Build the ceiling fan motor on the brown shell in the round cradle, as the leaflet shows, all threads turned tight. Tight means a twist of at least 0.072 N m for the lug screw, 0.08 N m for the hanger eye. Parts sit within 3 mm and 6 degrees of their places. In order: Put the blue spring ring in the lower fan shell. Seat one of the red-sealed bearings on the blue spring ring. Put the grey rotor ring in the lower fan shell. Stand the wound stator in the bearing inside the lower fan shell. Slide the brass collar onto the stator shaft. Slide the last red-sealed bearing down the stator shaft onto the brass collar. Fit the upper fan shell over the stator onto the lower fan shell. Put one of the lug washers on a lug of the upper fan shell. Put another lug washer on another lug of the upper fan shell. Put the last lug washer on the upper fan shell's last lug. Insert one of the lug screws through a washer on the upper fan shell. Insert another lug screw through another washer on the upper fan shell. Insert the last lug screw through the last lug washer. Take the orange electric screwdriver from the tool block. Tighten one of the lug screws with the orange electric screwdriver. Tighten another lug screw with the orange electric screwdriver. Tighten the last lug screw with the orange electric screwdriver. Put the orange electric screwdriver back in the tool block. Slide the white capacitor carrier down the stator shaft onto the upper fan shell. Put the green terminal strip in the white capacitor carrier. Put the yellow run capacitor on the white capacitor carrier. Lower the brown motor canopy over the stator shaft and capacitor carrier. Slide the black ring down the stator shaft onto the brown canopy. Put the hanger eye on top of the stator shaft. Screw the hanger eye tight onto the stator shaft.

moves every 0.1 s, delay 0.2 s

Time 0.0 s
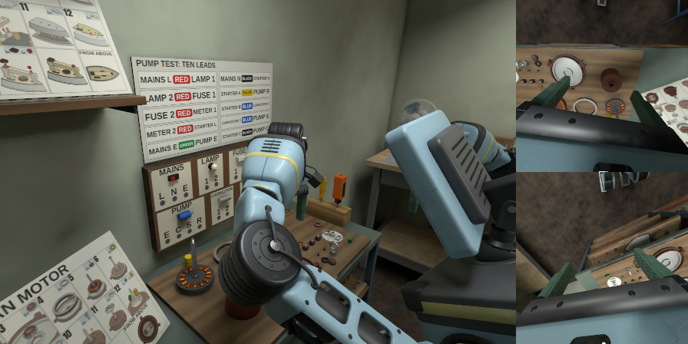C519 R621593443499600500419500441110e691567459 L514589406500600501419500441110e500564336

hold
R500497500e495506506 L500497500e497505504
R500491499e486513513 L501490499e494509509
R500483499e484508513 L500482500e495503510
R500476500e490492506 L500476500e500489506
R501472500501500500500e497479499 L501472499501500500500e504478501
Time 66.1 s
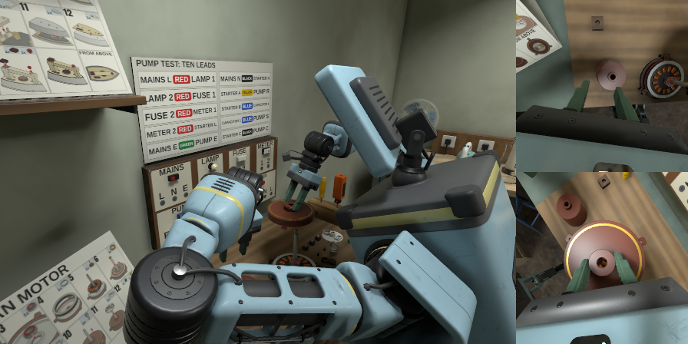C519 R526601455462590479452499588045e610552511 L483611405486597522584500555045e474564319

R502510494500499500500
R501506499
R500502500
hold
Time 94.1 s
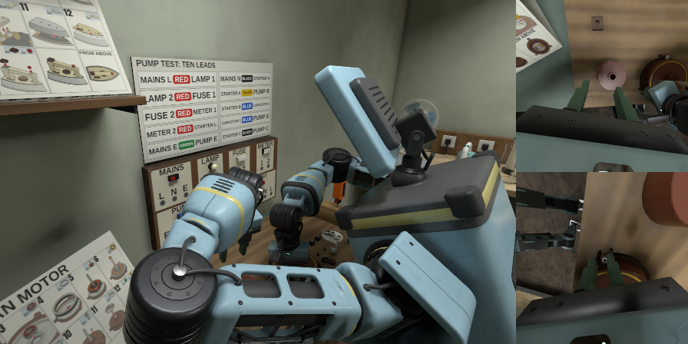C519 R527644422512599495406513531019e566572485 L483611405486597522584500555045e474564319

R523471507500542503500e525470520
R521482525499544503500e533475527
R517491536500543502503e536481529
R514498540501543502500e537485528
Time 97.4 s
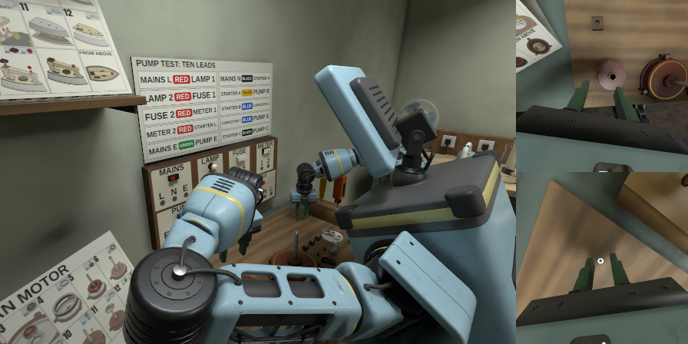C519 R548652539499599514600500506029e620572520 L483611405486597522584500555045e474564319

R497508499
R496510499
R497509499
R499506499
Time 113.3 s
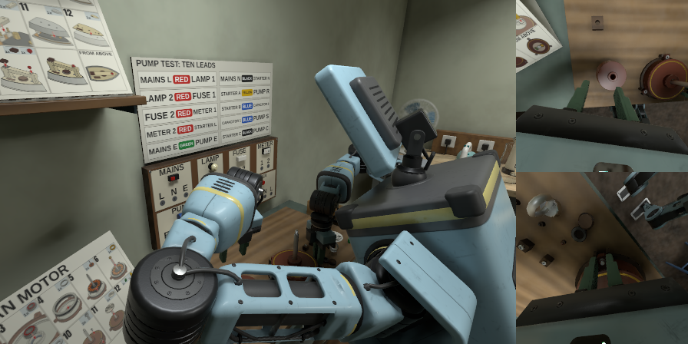C519 R551650453500600500531500405016e597576512 L483611405486597522584500555045e474564319

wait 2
R500494500
R500488502500501500500
R498482513500508500500
R496480526500516500497
R494487540501523500500
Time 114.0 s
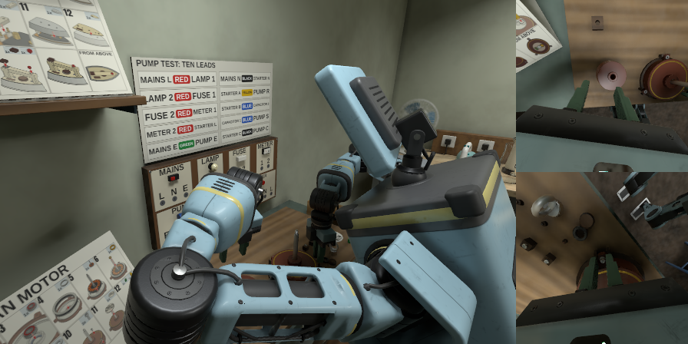C519 R551646454500600500530500405016e599574513 L483611405486597522584500555045e474564319

R492496549501527500500
R492502548500525500500
R494506541500520500500
R496512526501512500500
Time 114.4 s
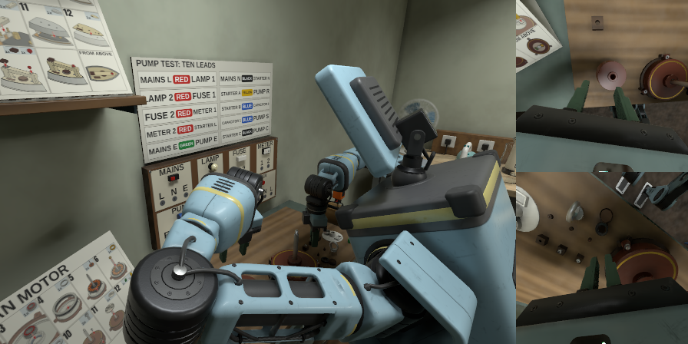C519 R548642472500600500495500400013e610573517 L483611405486597522584500555045e474564319

R498515511
R499512503500501500500
R500506501500500500500
R500503500
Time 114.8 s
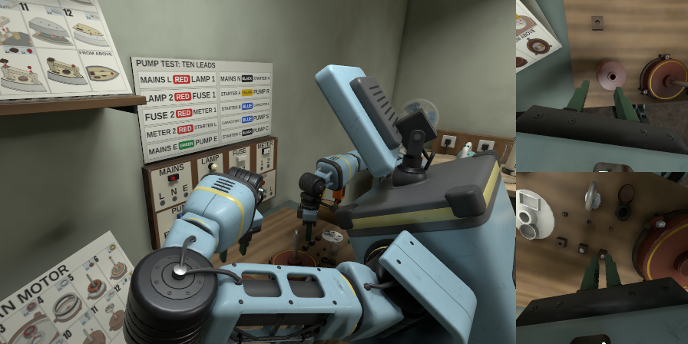C519 R546647481500600500480500402013e612577518 L483611405486597522584500555045e474564319

hold
hold
hold
R500503499
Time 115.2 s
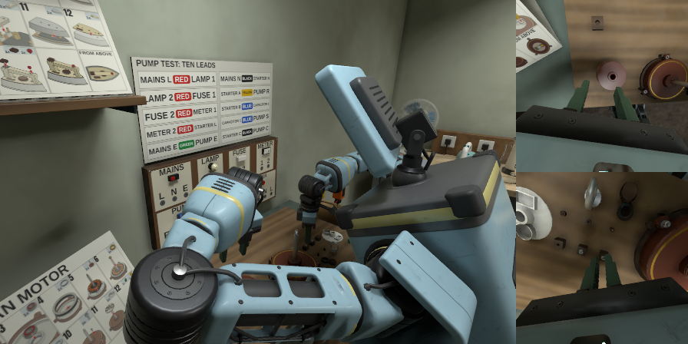C519 R546648481500600500480500402013e612577518 L483611405486597522584500555045e474564319

R499506499
R499509500
R499510500
R500509500e497501499
R500507500
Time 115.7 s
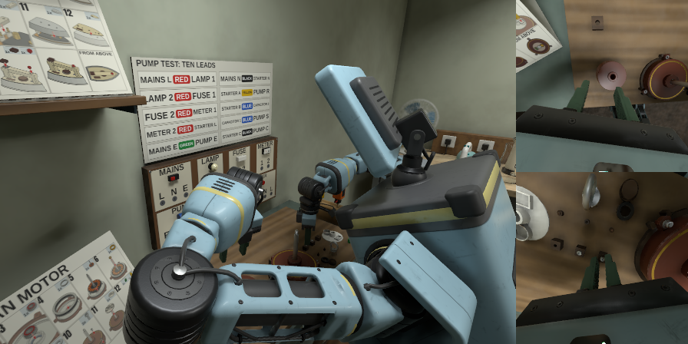C519 R546651481500600500480500402013e611579518 L483611405486597522584500555045e474564319

R499504500
R500503499
hold
hold
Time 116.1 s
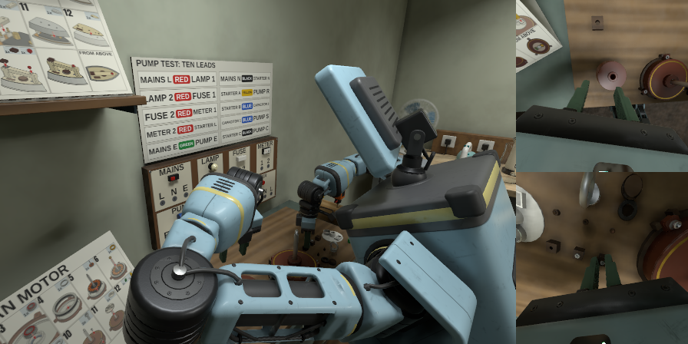C519 R545653481500600500480500402013e610579518 L483611405486597522584500555045e474564319

R500501500500500500488
hold
hold
hold
hold
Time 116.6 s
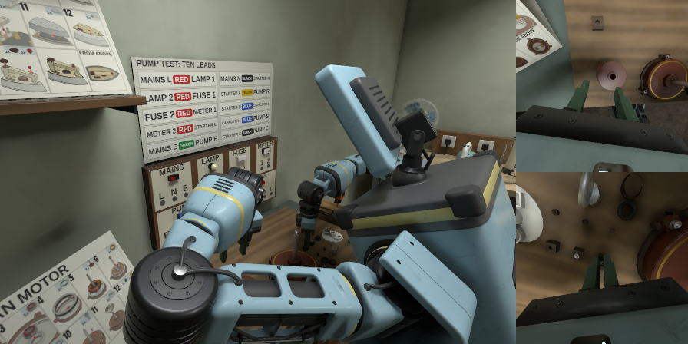C519 R545653481500600500480500402008e610579518 L483611405486597522584500555045e474564319

hold
R500495500
R500489500
R500480500500503500500
R502474499500506500500
R513473495500510500500
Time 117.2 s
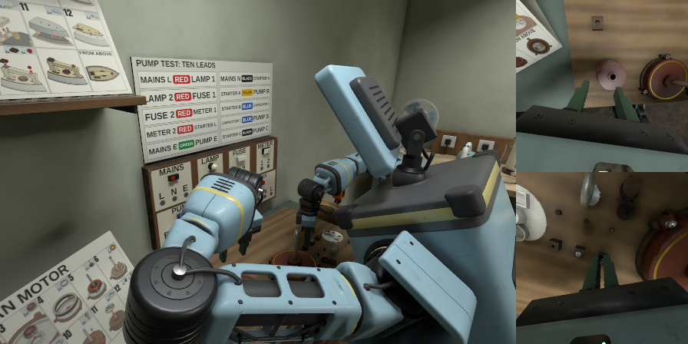C519 R546649481500600500479500402008e611577518 L483611405486597522584500555045e474564319

R526478490500514500500
R538485482500519500500e524488504
R540490473500524500500e520489502
R520488462500527500500e493487496
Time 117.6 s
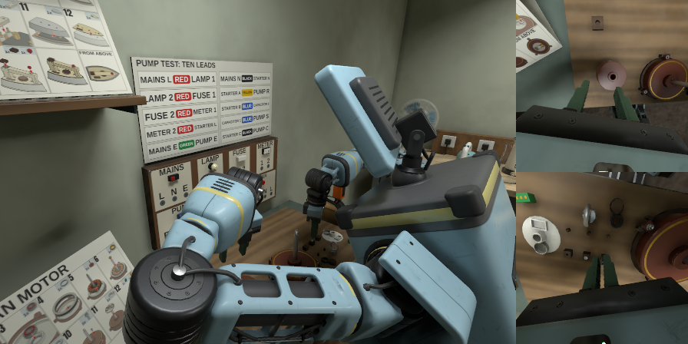C519 R556639477499600501459500409008e619572519 L483611405486597522584500555045e474564319

R496484453499529499500e464483487
R476481451500531499500
R467482453500532500500
R462483456500532501500e448481470
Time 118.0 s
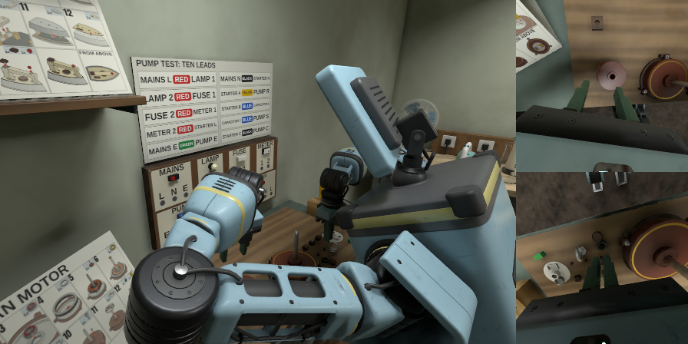C519 R559634461500600501429501429008e614567517 L483611405486597522584500555045e474564319

R460484458500531501500
R460486459500530501500
R459489458500530501500
R460498460500527501500e461494460
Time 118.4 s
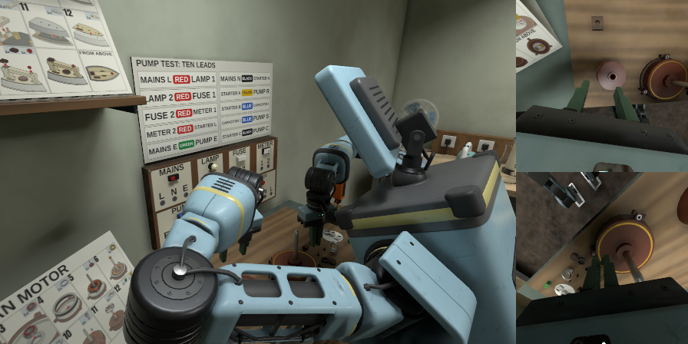C519 R541626440501600501403501474008e586558500 L483611405486597522584500555045e474564319

R463509462500525501500e465499461
R476527476500521501500e475508474
R490539491500516501500
R498535499499509501500
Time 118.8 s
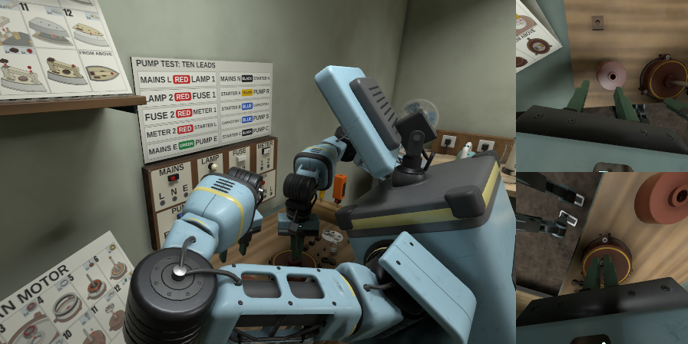C519 R526630425501600501401501511008e571558485 L483611405486597522584500555045e474564319

R500524501500504501500
R500514500
R500508500500500500500
R500504500
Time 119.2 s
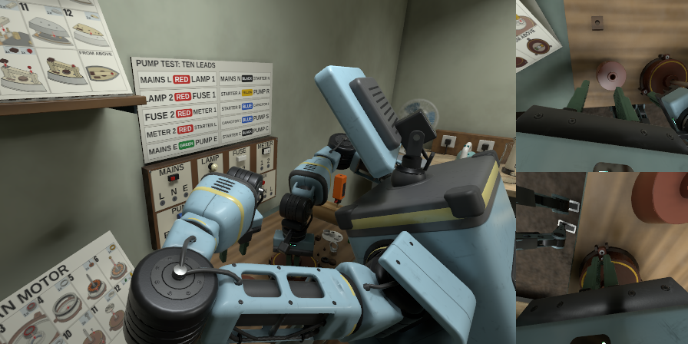C519 R526641425500600501402500520008e569562484 L483611405486597522584500555045e474564319

R500501501
hold
hold
R500502500
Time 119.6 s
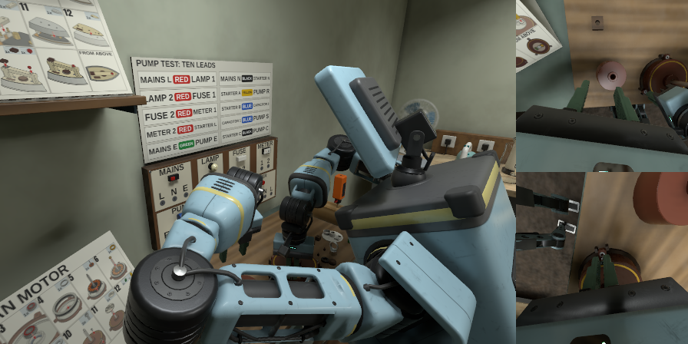C519 R526643425500600500402500520008e568564484 L483611405486597522584500555045e474564319

R500505500
R501508500
R501509500
R500507500
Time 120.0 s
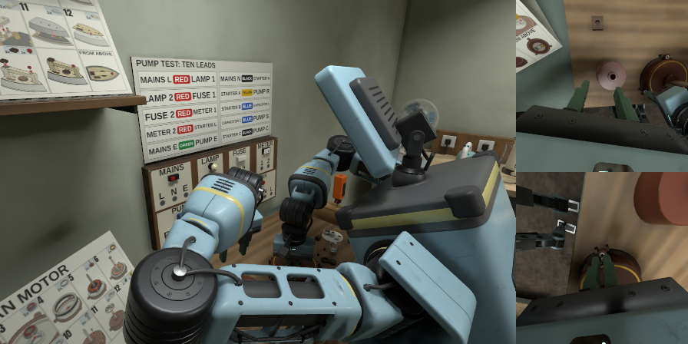C519 R526644425500600501402500520008e568565484 L483611405486597522584500555045e474564319

R500504500
hold
hold
hold
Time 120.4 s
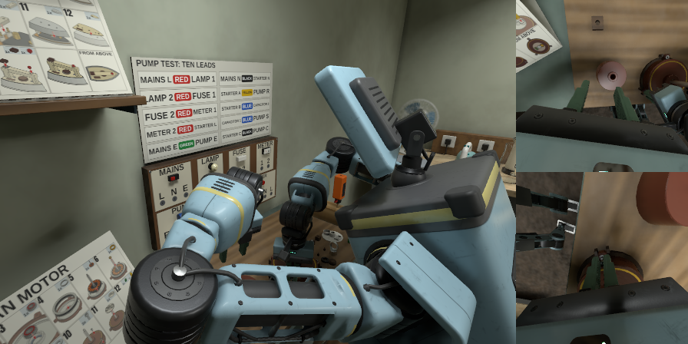C519 R526646425500600501402500520008e567566484 L483611405486597522584500555045e474564319

hold
R500501500
R499502500
R500503500
R500503500
hold
R499502500
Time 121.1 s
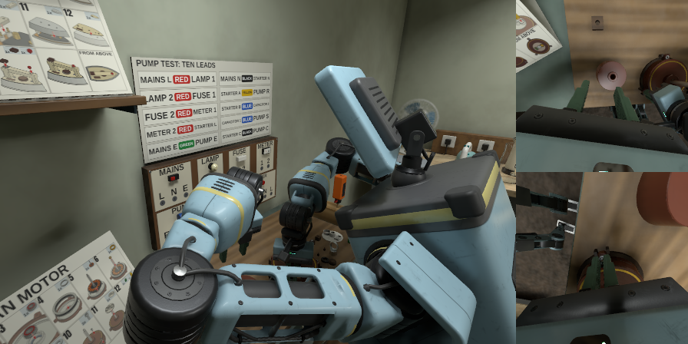C519 R526647425500600501402500520008e567566484 L483611405486597522584500555045e474564319

R499503500
R500504500
R500504500
R500504500
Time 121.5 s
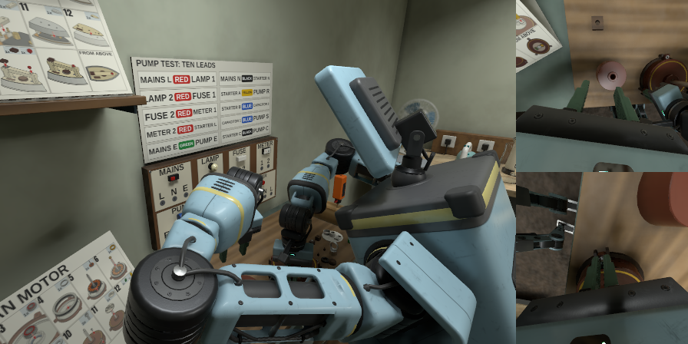C519 R525648425500600501402500520008e567567484 L483611405486597522584500555045e474564319

R500503500
hold
hold
hold
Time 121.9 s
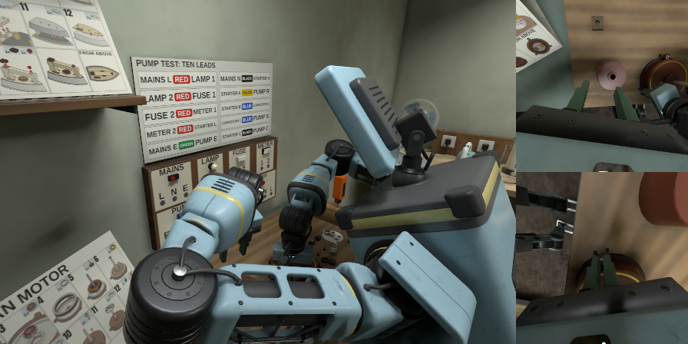C519 R526650425501600500402500520008e567568484 L483611405486597522584500555045e474564319

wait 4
R500500499500500500510
R500500499500500500508
hold
hold
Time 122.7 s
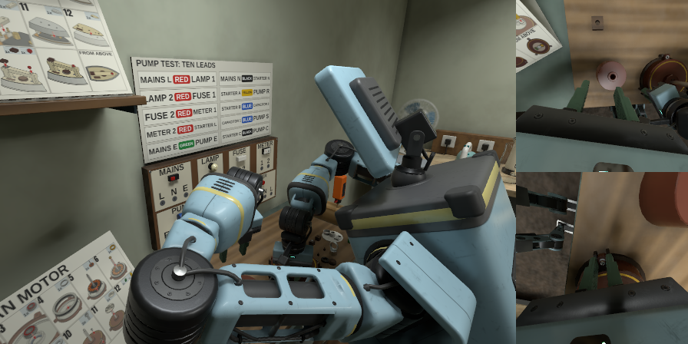C519 R526650425501600501402501520017e567568484 L483611405486597522584500555045e474564319

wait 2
R500495500
R501489500500501500500
R507483497500506500500
R517481493500512500500
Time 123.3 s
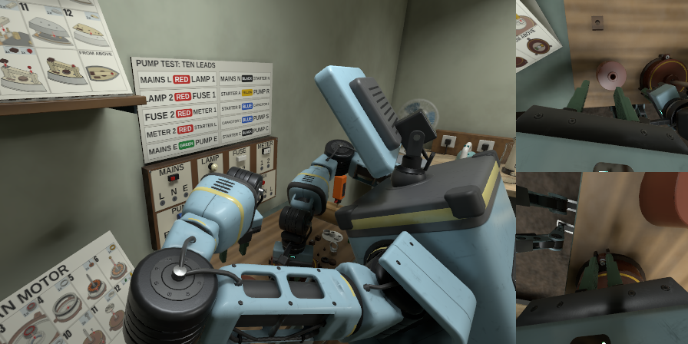C519 R526648425501600501402500520016e567567484 L483611405486597522584500555045e474564319

R532485488500520500500
R544493488500528500500
R546495508500534500500e520479514
R539495532500539500500e533479528
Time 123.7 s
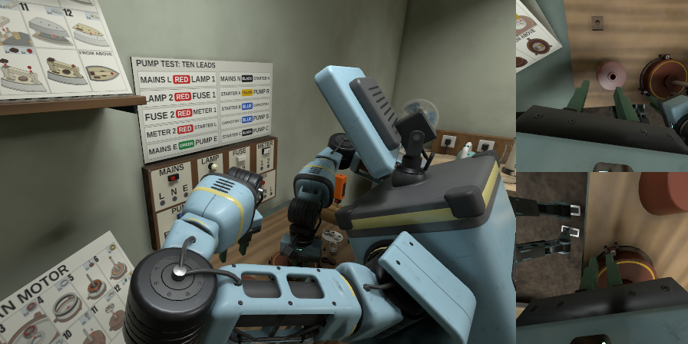C519 R536642421501600500409500542016e570560485 L483611405486597522584500555045e474564319

R526494550500542500500e543485538
R515494559500544500500e548490539
R507494561500544500500e548494534
R503494562500545500497e548496529
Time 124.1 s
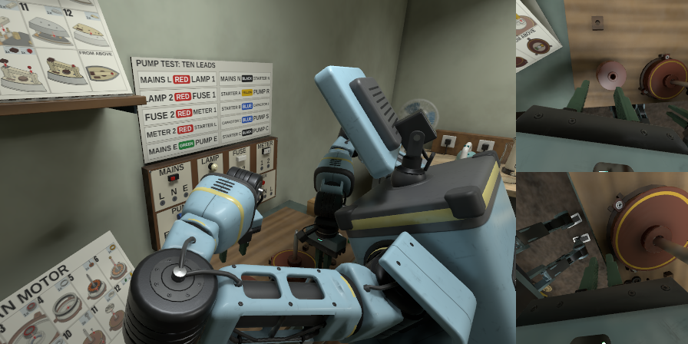C519 R550640436500600500448500585016e587553499 L483611405486597522584500555045e474564319

R502495562500543499500e545499524
R501496564501543499500e542501520
R501498564501540500500e539502516
R501502561501537500500e534511516
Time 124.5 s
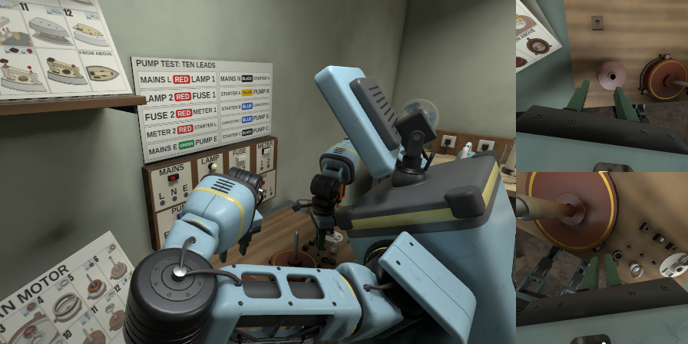C519 R551637459500600499503501600013e603552508 L483611405486597522584500555045e474565319

R501511553501531500500e524521515
R501521543501525500500
R501524524501515500500
R500520507
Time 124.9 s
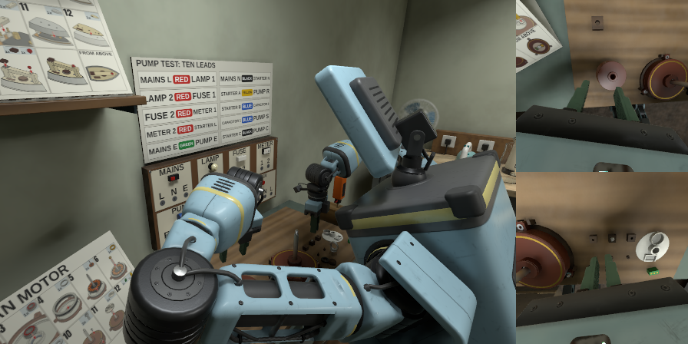C519 R552640487500600499559501581013e619559516 L483611405486597522584500555045e474564319

R499514500501501500500
R500509499
hold
hold
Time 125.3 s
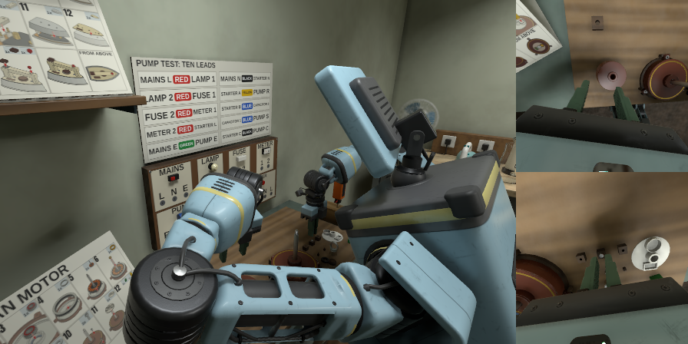C519 R552647491500600500566500575013e618562517 L483611405486597522584500555045e474564319

hold
R499503500
R499506500
R499509500
